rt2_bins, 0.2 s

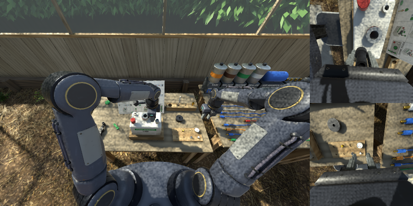R 444 -349 197, 0 0 -100, 1 -100 0, 29. L 420 15 235, -1 0 -100, 100 -4 -1, 36. Base. Head 0 49. Camera 51 -1 798, 66 0 -75, 0 -100 0

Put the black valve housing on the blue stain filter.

0 128 128 128 128 128 128 187 129 122 127 129 127 134 255 128 128 128 128 128
